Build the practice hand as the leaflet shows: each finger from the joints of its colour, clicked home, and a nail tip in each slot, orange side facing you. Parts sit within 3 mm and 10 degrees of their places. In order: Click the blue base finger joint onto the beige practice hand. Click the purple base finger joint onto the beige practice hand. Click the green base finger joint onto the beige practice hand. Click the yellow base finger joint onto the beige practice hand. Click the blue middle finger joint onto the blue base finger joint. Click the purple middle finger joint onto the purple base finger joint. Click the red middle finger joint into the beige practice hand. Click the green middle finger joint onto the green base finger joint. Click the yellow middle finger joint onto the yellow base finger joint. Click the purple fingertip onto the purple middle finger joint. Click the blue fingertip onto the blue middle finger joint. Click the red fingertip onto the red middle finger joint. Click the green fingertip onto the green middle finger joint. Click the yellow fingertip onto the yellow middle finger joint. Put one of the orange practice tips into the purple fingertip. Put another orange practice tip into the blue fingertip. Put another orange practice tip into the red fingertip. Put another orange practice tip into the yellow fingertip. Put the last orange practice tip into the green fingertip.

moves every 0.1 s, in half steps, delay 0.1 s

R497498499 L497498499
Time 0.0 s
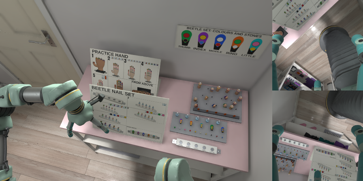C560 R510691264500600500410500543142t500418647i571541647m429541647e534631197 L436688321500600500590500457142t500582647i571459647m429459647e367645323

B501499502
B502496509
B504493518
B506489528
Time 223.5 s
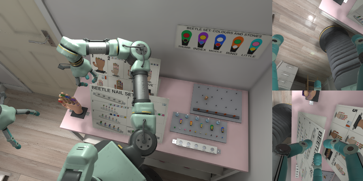C560 R427704382503600499560499580028t500478647i519511647m481511647e488669388 L364688319500600500573500568142t500582647i571459647m429459647e336645256

R662506514500582498500
R662512514500580498500
R660520514500580498500
R656528514500580498500
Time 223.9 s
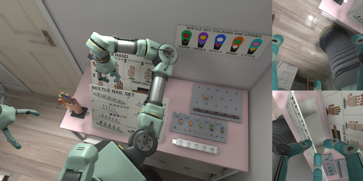C560 R455706385502600498590499543028t500478647i519511647m481511647e516672385 L364688319500600500573500568142t500582647i571459647m429459647e336645256

R654538512500582498500
R652546513500582498500
R650554513502582498500
R648558513502580496500
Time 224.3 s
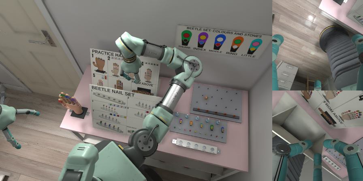C560 R481713388501600496600499496028t500478647i519511647m481511647e540680375 L364688319500600500573500568142t500582647i571459647m429459647e336645256

R648560513502580496500
R648564513502580498500
R646564511502580498500e589524396
R645566509502580498500e579510393
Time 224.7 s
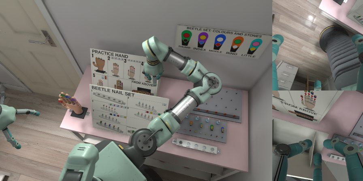C560 R507724390501600496587498450028t500478647i519511647m481511647e559690358 L364688319500600500573500568142t500582647i571459647m429459647e336645256

R645564507502582498500e565512396
R645566505504582498500e550526409
R645568503504582498500e541540414
R643572499504580498500
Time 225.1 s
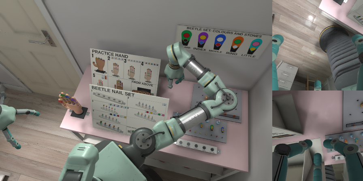C560 R531736392500600497553498416028t500478647i519511647m481511647e571693340 L364688319500600500573500568142t500582647i571459647m429459647e336645256

R642572497504580498500
R642576493504580498500
R640578492502580498500
R638580490502574498500
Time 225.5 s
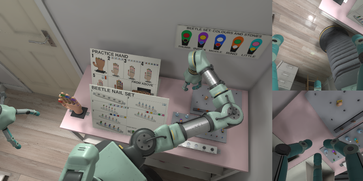C560 R556749392500600499508499400028t500478647i519511647m481511647e576700327 L364688319500600500573500568142t500582647i571459647m429459647e336645256

R632582490502566498500
R616582492504548498500
R594580494504530498500
R560570495502514498500
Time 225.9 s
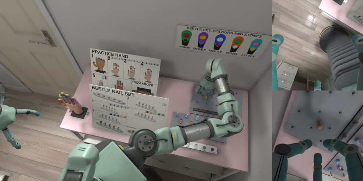C560 R580765391500600500470499404028t500478647i519511647m481511647e577709320 L364688319500600500573500568142t500582647i571459647m429459647e336645256

R530558495
R508536497
hold
hold
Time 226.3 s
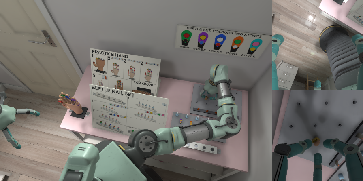C560 R583773390500600500468500405028t500478647i519511647m481511647e576712320 L364688319500600500573500568142t500582647i571459647m429459647e336645256

hold
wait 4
R498494496
hold
hold
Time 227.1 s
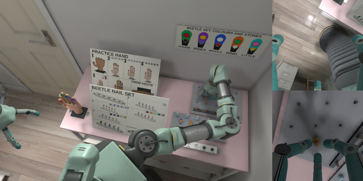C560 R583773390500600500468500405028t500478647i519511647m481511647e576712320 L364688319500600500573500568142t500582647i571459647m429459647e336645256

hold
R500516500
R498534500
R498540500
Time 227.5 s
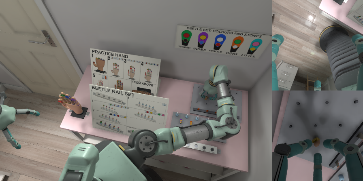C560 R583775390500600500468500405028t500478647i519511647m481511647e576712320 L364688319500600500573500568142t500582647i571459647m429459647e336645256

R498532500e490526505
R500516498
hold
hold
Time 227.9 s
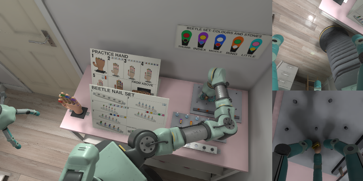C560 R583780391500600500468500405028t500478647i519511647m481511647e574716321 L364688319500600500573500568142t500582647i571459647m429459647e336645256

hold
Rt500505500i496497500m504497500
R500498498m505497500
Rt500505500i495497500m505497500
Rt500505500i495497500m505497500
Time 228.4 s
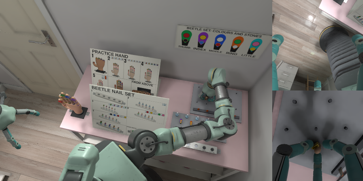C560 R583780391500600500468500405021t500482647i516509647m483510647e574716321 L364688319500600500573500568142t500582647i571459647m429459647e336645256

Rt500505500i495497500m505497500
Rt500501500i495497500m501499500
Rt500503499i497498499m504498498
Rt500506497i493496496m508495495
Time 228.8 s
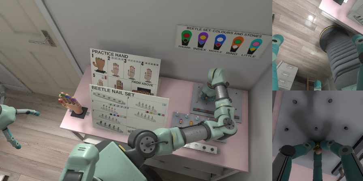C560 R583780391500600500468500405014t500485648i513507648m486508648e574716321 L364688319500600500573500568142t500582647i571459647m429459647e336645256

Rt500508496i492496494m510494494
Ri492496495
R500494496
R500476496
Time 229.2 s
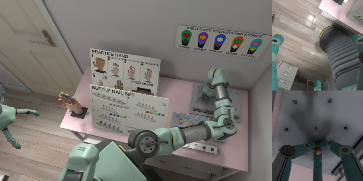C560 R583780391500600500468500405012t500486647i512506646m487508647e574716321 L364688319500600500573500568142t500582647i571459647m429459647e336645256

R498456496
R488434499
R476422498500498500500
R448416501500486500500e508462503
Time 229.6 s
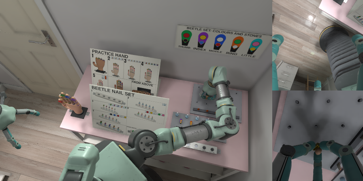C560 R582775391500600500468500405012t500486647i512506646m487508647e575713320 L364688319500600500573500568142t500582647i571459647m429459647e336645256

R422416501500470500500e507464507
R392420502500450502500
R372422501500436500500t500508496i491496495m510493494
R360426502500426502500t500509496i490495495m511492494
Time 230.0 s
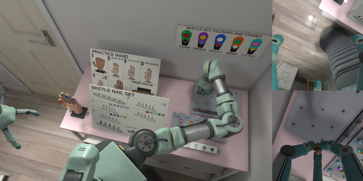C560 R571761391501600500482501402012t500486647i512506646m487508647e577707321 L364688319500600500573500568142t500582647i571459647m429459647e336645256

R354428501500422500500i489495494m512492493e489462553
R353430499498420502500
R353428497498418500500
R355426495498420500500
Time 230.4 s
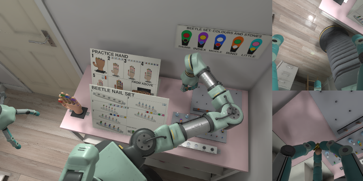C560 R547749392500600501527501404012t500486647i511507646m487508647e576699328 L364688319500600500573500568142t500582647i571459647m429459647e336645256

R355424493500420500500e464462588
R356422489500420502500e450472595
R358422486500420502500
R358418484500420502500
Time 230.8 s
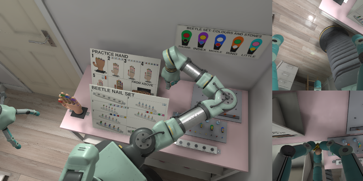C560 R522737392501600500568500427012t500486647i511507646m487508647e570693343 L364688319500600500573500568142t500582647i571459647m429459647e336645256

R360420484500420500500
R360420482498420500500
R358420482498420500500
R356422483498420500500
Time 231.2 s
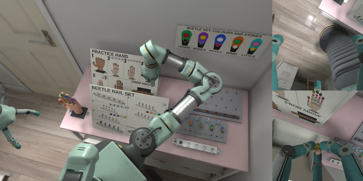C560 R498724390500600501594500466012t500486647i511507646m487508647e557687360 L364688319500600500573500568142t500582647i571459647m429459647e336645256

R356426483500420502500
R352434483500420502500e363452582
R350444481500420502500e363440566
R348454481500420500500e356442557
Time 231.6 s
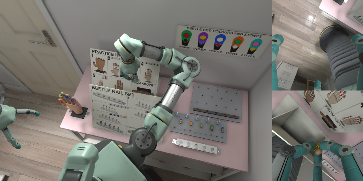C560 R473711388500600500599500513012t500486647i511507646m487508647e536681377 L364688319500600500573500568142t500582647i571459647m429459647e336645256

R346464482502420500500
R342476482500420500500
R340486480500420502500
R340494480500420502500
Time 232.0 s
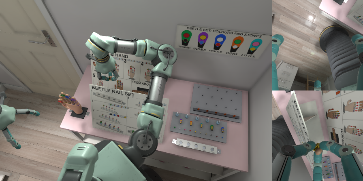C560 R446705385501600500582499557012t500486647i511507646m487508647e511672386 L364688319500600500573500568142t500582647i571459647m429459647e336645256

R340498480500420502500
R340502480500420502500
R340506480502420502500
R342512480502420502500
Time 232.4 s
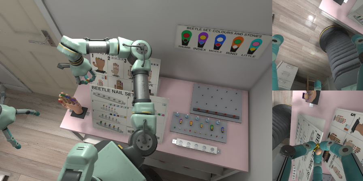C560 R419705383500600500546500589012t500486647i511507646m487508647e486666387 L364688319500600500573500568142t500582647i571459647m429459647e336645256

R344520482502420502500e348498463
R352530483500428502500
R364542486500438502500
R395552489500458502500i490495495m511491493
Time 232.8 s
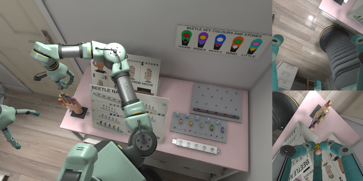C560 R392708380501600500501500600012t500486647i511507646m487508647e460665382 L363688319500600500573500568142t500582647i571459647m429459647e336645256

R427560492502474502500
R463560495
R486556497
R500536498
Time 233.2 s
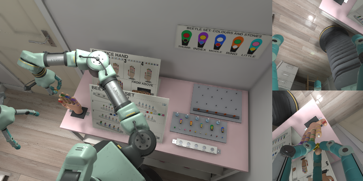C560 R376718378501600500481500598012t500486647i511507646m487507647e446669377 L363688318500600500573500568142t500582647i571459647m429459647e336645256

R502518500
hold
hold
hold
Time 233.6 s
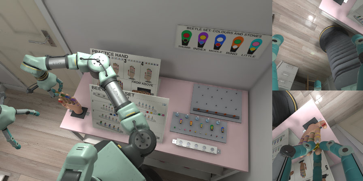C560 R376723378500600501481499598012t500486647i511506646m486507647e446673378 L364688319500600500573500568142t500582647i571459647m429459647e336645256

hold
Rt499510495
R504498500
R506498499
hold
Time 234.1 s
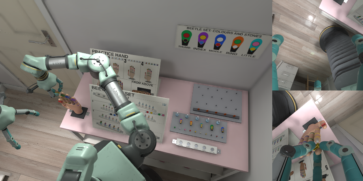C560 R376723379500600501481499598012t500486647i511507646m486507647e446673378 L363688319500600500573500568142t500582647i571459647m429459647e336645256

hold
hold
R500502496500510496500
R499508494499520494500t499509495i491495495m512492493
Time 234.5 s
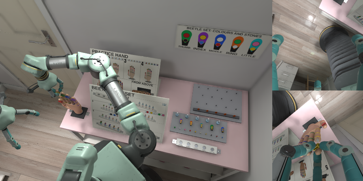C560 R376723379500600501481499598012t500487646i511507646m486507647e447673378 L363688319500600500573500568142t500582647i571459647m429459647e336645256

R497514492499520494500
R499516494
R502516496
R504514498
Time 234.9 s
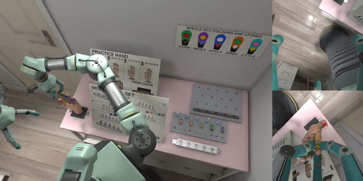C560 R376726378503600500491500600012t500486646i511507646m486507647e444674377 L363688318500600500573500568142t500582647i571459647m429459647e336645256

R504512500
R502510498
R502506498
R502504498
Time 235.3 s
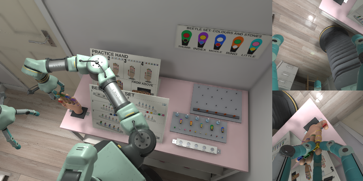C560 R376728378503600500491500600012t500486646i511507646m487507647e445675377 L364688319500600500573500568142t500582647i571459647m429459647e336645256

hold
hold
Rt499509496i492495496m513492494
Rt499511495i489494495m516491492
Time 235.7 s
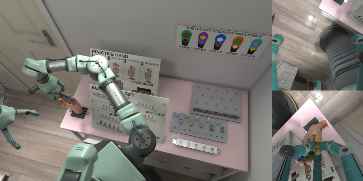C560 R376728378503600500491500600012t500486646i511506646m487507647e445676377 L363688318500600500573500568142t500582647i571459647m429459647e336645256

Rt499516491i482490489m522487486
Rt499517491i481489488m522486485
R502508498t499517491m522486485
R504514500t499517491i481490488
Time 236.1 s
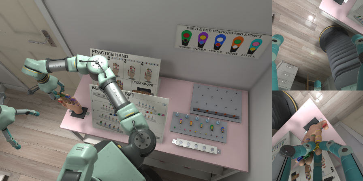C560 R376728378503600500491500600011t500487646i511506646m487507647e445676377 L363688318500600500573500568142t500582647i571459647m429459647e336645256

R504518500
R504522500
Rt499517491i481491488
Rt499517491
